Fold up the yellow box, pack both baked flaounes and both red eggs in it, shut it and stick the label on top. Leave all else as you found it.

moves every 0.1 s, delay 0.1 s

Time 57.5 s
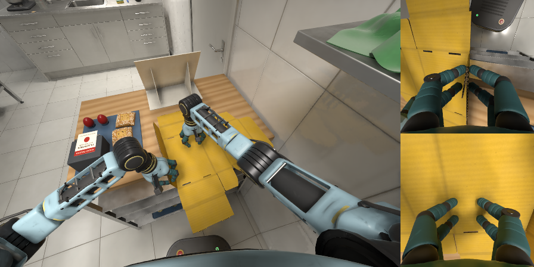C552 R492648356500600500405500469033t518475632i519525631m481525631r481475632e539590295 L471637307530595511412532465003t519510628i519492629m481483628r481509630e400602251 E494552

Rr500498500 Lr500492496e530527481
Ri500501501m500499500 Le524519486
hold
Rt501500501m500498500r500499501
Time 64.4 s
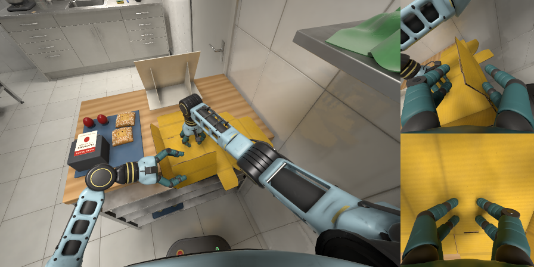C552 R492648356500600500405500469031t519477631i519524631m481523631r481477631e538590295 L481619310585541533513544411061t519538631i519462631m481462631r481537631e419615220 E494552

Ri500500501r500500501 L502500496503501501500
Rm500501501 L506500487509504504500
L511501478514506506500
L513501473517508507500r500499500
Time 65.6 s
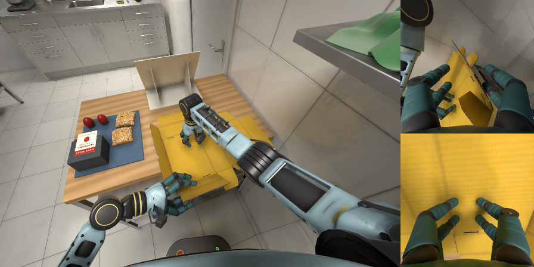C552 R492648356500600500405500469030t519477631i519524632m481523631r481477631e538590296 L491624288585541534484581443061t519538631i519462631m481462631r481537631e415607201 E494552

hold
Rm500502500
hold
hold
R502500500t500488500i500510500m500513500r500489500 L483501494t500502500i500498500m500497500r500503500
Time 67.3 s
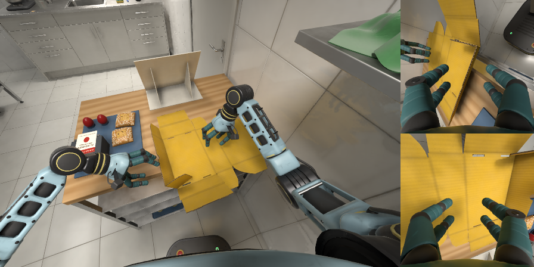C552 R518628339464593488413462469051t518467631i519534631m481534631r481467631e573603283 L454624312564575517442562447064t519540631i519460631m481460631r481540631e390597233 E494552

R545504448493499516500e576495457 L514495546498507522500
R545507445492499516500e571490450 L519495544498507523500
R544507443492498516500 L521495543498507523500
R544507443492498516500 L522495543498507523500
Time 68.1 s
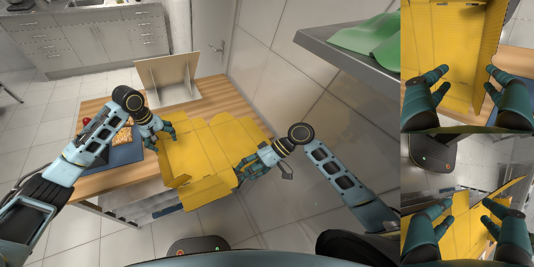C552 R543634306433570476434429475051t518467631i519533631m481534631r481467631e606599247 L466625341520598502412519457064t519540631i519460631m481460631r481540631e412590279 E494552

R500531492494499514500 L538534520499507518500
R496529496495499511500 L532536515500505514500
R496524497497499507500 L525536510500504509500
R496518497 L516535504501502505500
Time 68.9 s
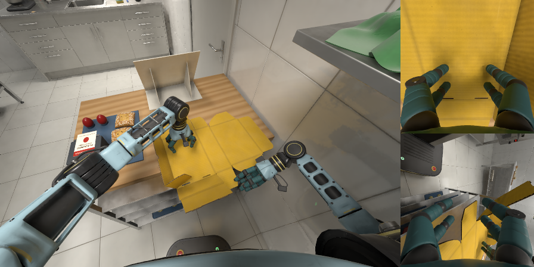C552 R541648303423557470447418479051t518467631i519533631m481534631r481467631e600604245 L479646348498600499407498464064t519540631i519460631m481460631r481540631e433588287 E494552

R474500500
R479498500
R488499500 Li500498500m500498500
hold
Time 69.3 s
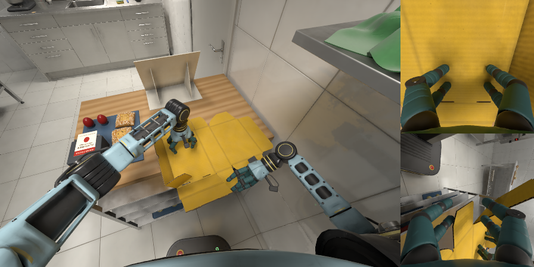C552 R533648304424557470447418479051t518467631i519533631m481534631r481467631e597606248 L480648349499600500407499464063t519540631i519461631m481461631r481540631e435589287 E494552

hold
Li500497501
Lm500497501
hold
Li500496501
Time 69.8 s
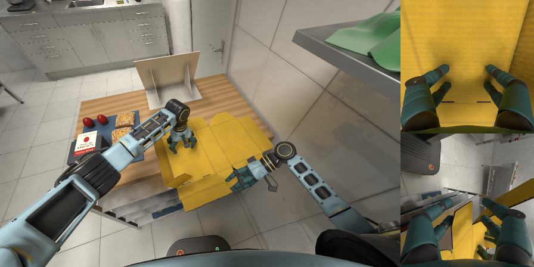C552 R533648303424557471447418479051t518467631i519533631m481534631r481467631e597606247 L480648349499600500407500464064t519540631i519461631m481461631r481540631e435589287 E494552

R500500501 Lm500496501
Lm500496500
Li500496501
Li500495501
Lm500496500
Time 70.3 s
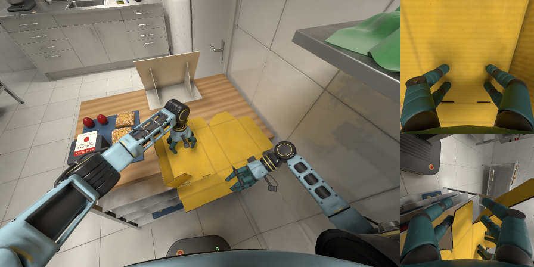C552 R533648304424557471447418479051t518467631i519533631m481534631r481467631e597606248 L480648349500600500407500464063t519540631i519461631m481459631r481540631e435589287 E494552

R499500500 Lt500500499
Li500494500m500501500
R498494501496502500500 Lm500502500
R497485504490506499500 Lt500500501
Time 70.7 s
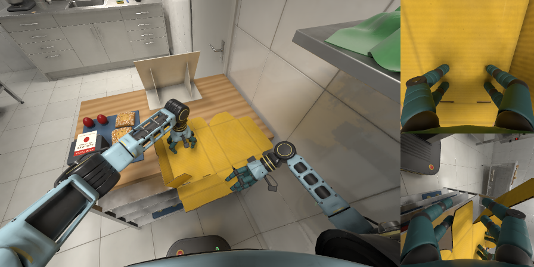C552 R533648304423557470446418480051t518467631i519533631m481534631r481467631e597606248 L480648349500600500407500464063t519540630i519461631m481457631r481540631e434589287 E494552

R495479507484510499500 Lt500500501i500493501m500503500
R495479510481512499500
R495481512480512499500 Lm500503500
R495483512479511499500 Lm500503500
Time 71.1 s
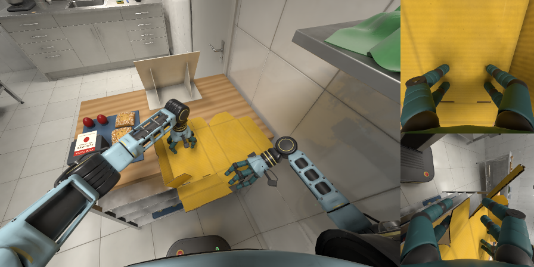C552 R532641307420552469444417504051t518467631i519533631m481534631r481465631e596606251 L480648349500600500407500464063t519540631i519461631m481459631r481541631e434589287 E494552

R495485513479511499500r500502500 Li500492500
R495487515479511499500
R495489517479511498500r500503500
R495490517479510498500 Li500491500
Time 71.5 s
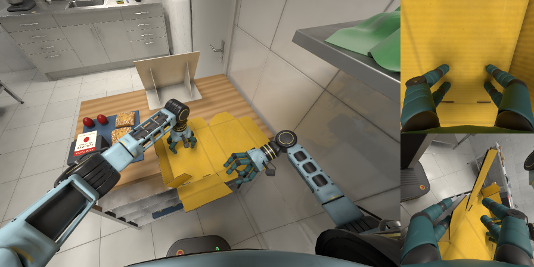C552 R530637311417546468445421529051t518467631i519533631m481534631r481465631e595607254 L479648349500600500407500464063t519540631i519461631m481460631r481541631e434589287 E494552

R495492518479510497500 Lt500501500
R494494518480510496500r500503499 Lm500501500
R494496518480510494500
R493497519481510492500r500503499
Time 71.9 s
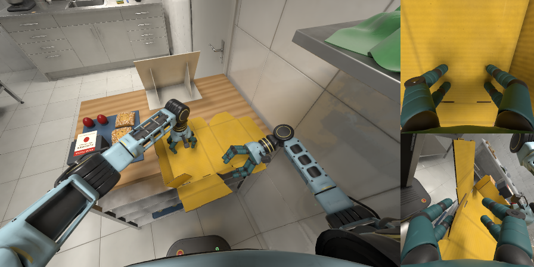C552 R529634317415540467448434554051t518467631i519533631m481534631r481466631e592607260 L480648349500600500407500464066t519540631i519458631m481460631r481541631e435589287 E494552

R493498519480510492500
R494500519480510492500
R494502519480510492500 Li500494500
R494503518481509492500r500502500
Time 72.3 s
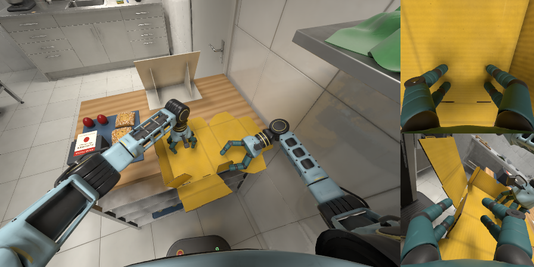C552 R526634324415540467450457576051t518467631i519533631m481534631r481467631e589606268 L480648349500600500407500464066t519540631i519458631m481460631r481541631e435589287 E494552

R495504518481510491500 Lm500500501
R495506517481510491500 Li500495500
R495507517480510492500
R495509517480510492500
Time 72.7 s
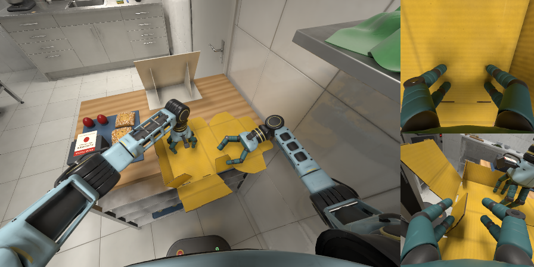C552 R525635330415540467456478587051t518467631i519533631m481534631r481467631e586605272 L480648349500600501407500464069t519541631i519455631m481460631r481541631e434589287 E494552

R496508515483508493500r500502500 L500506498499500500500i500500501m500499500
R497506511489506494500 Li500501501
R498503506494504496500 Li500503501
hold
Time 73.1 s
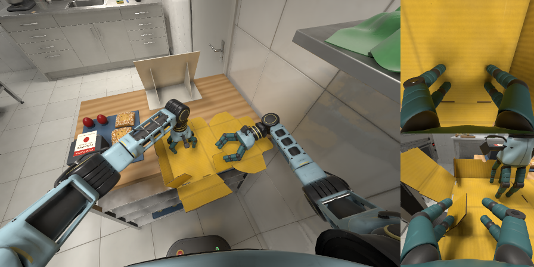C552 R524638334415540466463499593051t518467631i519533631m481534631r481467631e582604278 L480648349500600500407500464071t519541631i519454631m481461631r481541631e434589287 E494552

Li500504500m500498500
R499500500500500500500 Lt500500501i500505500
Li500506500r500499500
Li500507500m500497500
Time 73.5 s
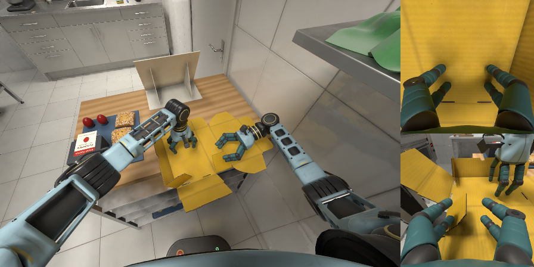C552 R524638334415541467464500593051t518467631i519533631m481534631r481467631e582603278 L480648349499600500407500464070t519541631i519455631m481461631r481541631e435589287 E494552

Lt500497500i500505500m500502500r500495500
Rt500505500i500495500m500495500r500501500 Lt500493499i500509500m500508499r500490499
R501500496 Lt500492499i500510500m500510499r500490499
R502500493t500505500i500495500m500495500r500501500 Lt500493500i500509500m500507500r500494500
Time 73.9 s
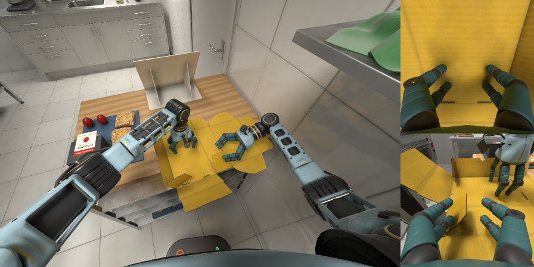C552 R524638334415541467464500593044t518470631i519531631m481531631r481467631e582604278 L480648348500600500407500464065t519538631i519457631m481465630r481534630e435589287 E494552

R503500491t500505500i500495500m500495500r500501500 Lt500498500m500501500r500499500
R502500490t500505500i500495500m500495500r500499500 Lt500500501i500508500m500497501r500502501
R502500491t500505500i500494500m500495500r500499500 Li500505501m500496501r500504501
R503500490t500505500i500494500m500495500r500500501 Lt500502501m500495501
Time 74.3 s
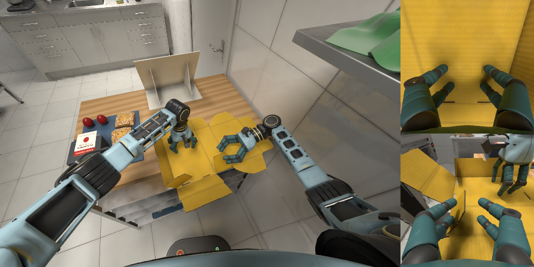C552 R525638332415541467464500593035t518475631i519526631m481526631r481466631e584604275 L480648348499600500407499464062t519537631i519459631m481468630r481533631e435589287 E494552

R503500491t500505500i500494500m500495500r500501500 Lt500502500i500503500m500495501r500505500
R503500490t500505500i500494500m500495500r500501500 Li500502500m500495500
R502500491t500505500i500494500m500495500 Lt500502500r500504500
R502500490t500505500i500494500m500496500r500499500 Li500501500m500495500
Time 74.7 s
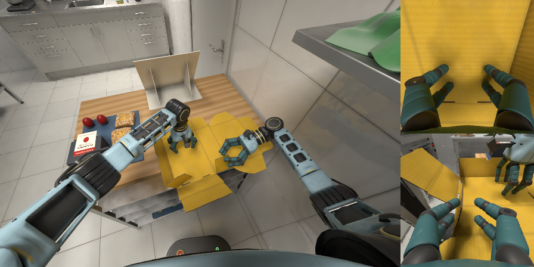C552 R526638328415541467464500593020t518482631i519518631m481520631r481467631e586605271 L480648349500600500407500464061t519537631i519460631m481465631r481537631e435589287 E494552

R502500490t500505500i500494500m500496500
R502500490t500505500i500494500m500496500 Lr500502500
R502500490t500506500i500494500m500496500
R503499491t500506500i500494500m500496500 Lt500503500
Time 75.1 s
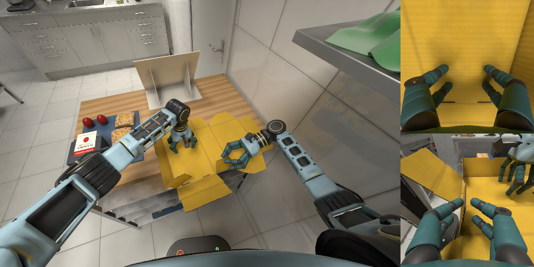C552 R527638325415541467464500593009t518487631i519512631m481516631r481466631e588606269 L480648349499600500407499464061t518537631i519460631m481464630r481537631e435589287 E494552

R503500491t500506500i500494500m500496500 Lr500502500
R503500491t500506500i500494500m500496500
R501500493t500501500i500499500m500496501
R500500496m500496500
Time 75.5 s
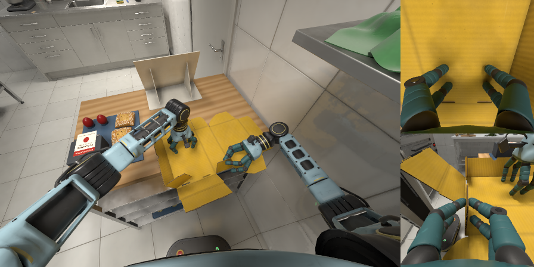C552 R529638322415541467464500593000t518492632i519508632m481511631r481466631e590606266 L480648349499600500407500464062t518538631i519460631m481464630r481538631e435589287 E494552

Rm500495500
Ri500499499m500494500
Rt500507497i500490496m500493497r500508499
Rt500512494i500483492m500488493r500516497
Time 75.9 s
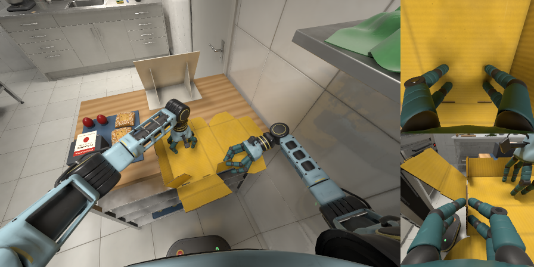C552 R529638322415541467464500593000t518492632i519508631m481507632r481467631e590606265 L480648349499600500407500464062t518538631i519460631m481464630r481538631e435589287 E494552

Rt500515492i500479489m500483489r500521495
Ri500481490m500484491
R497498498503500497500
R494494496509501492500t500514493m500486492r500503499
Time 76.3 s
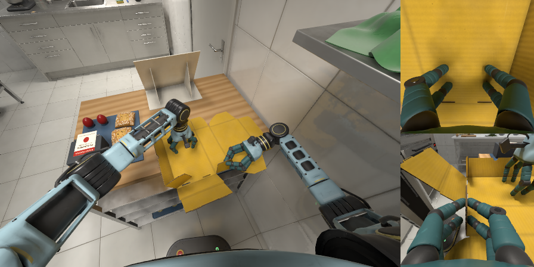C552 R528638322415541467464499593000t518492631i519506631m481505630r481486627e590606265 L480648348499600500407500464062t518538631i519460631m481464630r481538631e435589287 E494552

R491491495514501488500
R489489494517502486500
R487489493517502485500 L498506498
R486490493518503485500m500489494r500499501
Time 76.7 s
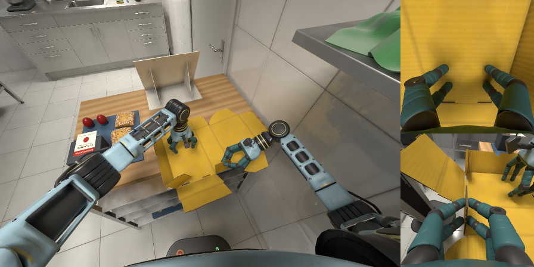C552 R525636320422559478464488593000t518492631i519506631m481503629r481487627e594605261 L480648348499600500407500464062t518538631i519460630m481464630r481538631e434589287 E494552

R485491493518504486500
R485490493518504486500m500492496r500502500
R485491493518505486500m500494497r500504498
R484493493518506486500
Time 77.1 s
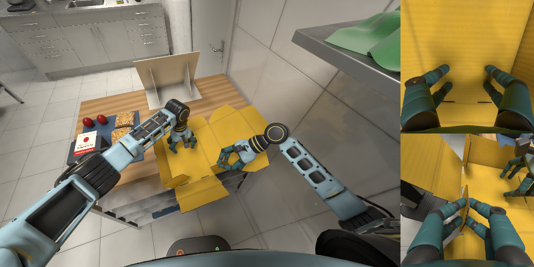C552 R521633319434575495465475590000t519493631i519506631m481500628r481484628e598603258 L479648349500600500407500464062t518540631i519461630m481464630r481539631e434589287 E494552

R483495493517506486500
R483496493517507487500t500514494i500480489m500496498r500506497 Lm500497501
R482498493517507487500
R482499492518508487500
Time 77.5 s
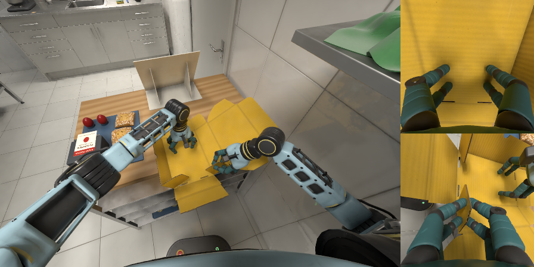C552 R517632317446583514467464587000t519493631i519507632m481500628r481484627e598603257 L479648349500600500407500464062t518540631i519462630m481464630r481539631e434589287 E494552

R482501492516508486500
R482503493513509484500
R481504494508509482500
R481506494504510480500
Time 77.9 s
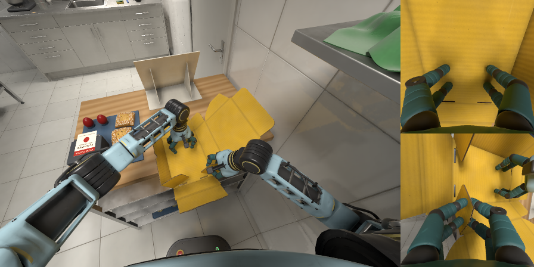C552 R511632315466587534467455583000t519494630i519508632m481503629r481486626e591608258 L479648349500600500407500464062t518540631i519462630m481464631r481539631e434589287 E494552

R481507494501510479500
R482509494500509478500t500512495i500478488m500492496r500501500
R483511494500509478500
R484512494499509478500i500477487m500490495
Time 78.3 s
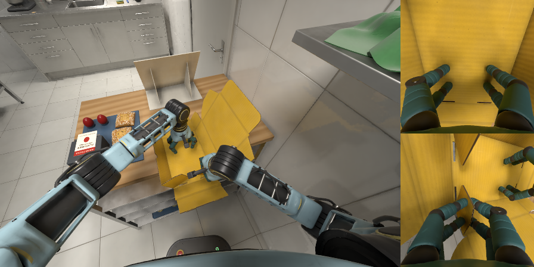C552 R506634314492592538466462586000t519494630i519508632m481505630r481488626e576612266 L480648349500600500407500464062t518540631i519462631m481464631r481539631e435589287 E494552

R488511495499507481500m500489495r500498502
hold
hold
hold
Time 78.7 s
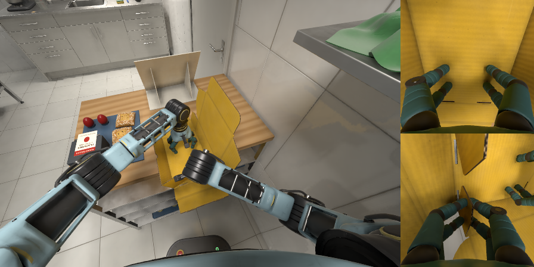C552 R504636312509592538465467588000t518494630i519508632m481506630r481486627e567613270 L480648349500600500407500464062t518540631i519461631m481463631r481539631e435589287 E494552

R501504499500501499500
hold
hold
hold
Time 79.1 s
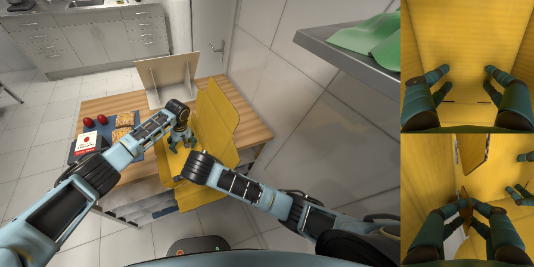C552 R503636312510592538465467588000t518494631i519508632m481506630r481486628e566613270 L480648349500600500407500464062t518540631i519461631m481463631r481539631e435589287 E494552

Rt500514493i500473483m500483491r500505498 L492500502498500504500
Rt500521488i500464473m500473482r500516492 L484494505496500508500
Rt500522487i500463471m500471480r500517491 L473492509495501514500
R502503500499500500500i500463471r500513494 L469494511493501517500i500499500m500500501r500502500
R507501502499497499500t500522487m500474482r500512494 L473497508494499516500m500501500
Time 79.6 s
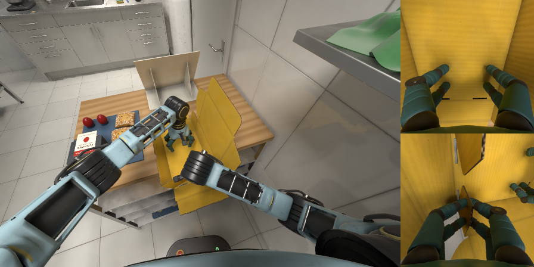C552 R503636312509592538465467588000t518495630i519507632m481504630r481491625e566613269 L474646351490599497407489465063t518540631i519461631m481459631r481539631e437585289 E494552

R508502502 L483499504495498511500
R508502502499498499500 L492500500498498506500
Lm500502500
R503503500
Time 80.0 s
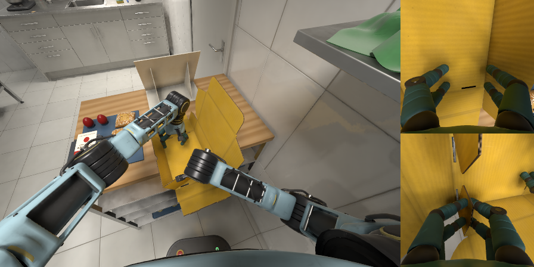C552 R505636313508592537463468587000t519495630i519507632m481504630r481491626e568612270 L468645353478597492409477465064t518540631i519460631m481459631r481541631e441581291 E494552

hold
R500499499500500500500 L500499499500500500500m500501501
hold
hold
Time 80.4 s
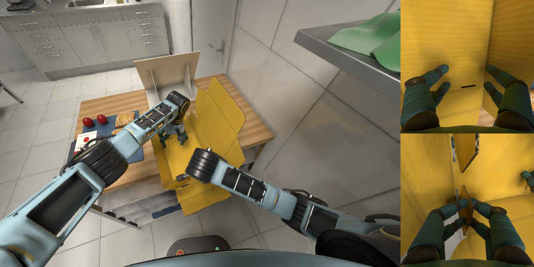C552 R505635313507593537463468587000t519495630i519507632m481503629r481490626e568612269 L468645352478597492409476465064t518540631i519460631m481460631r481541631e441581291 E494552

hold
Rt500521488r500514493 L500500498
R501500499
R506503501501499498500 L498501497499498501500
R512504504500496497500 L498502497498495502500
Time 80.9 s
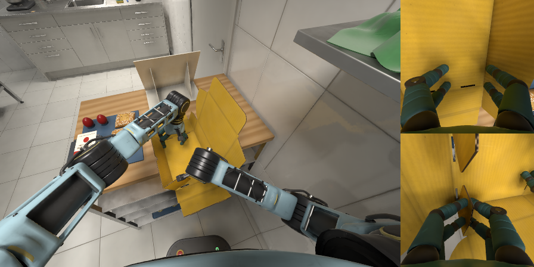C552 R505635313507593537463468587000t519495630i519507632m481503629r481490626e568612269 L468645352478597492409476465064t518540631i519460631m481460631r481541631e441581291 E494552

R523504511499490497500 L501502496498490502500
R532503518498485497500 L506502495499485501500m500499500
R537503524497482497500 L511502494499482501500
R538502527497481497500 L514502493500480501500m500497500
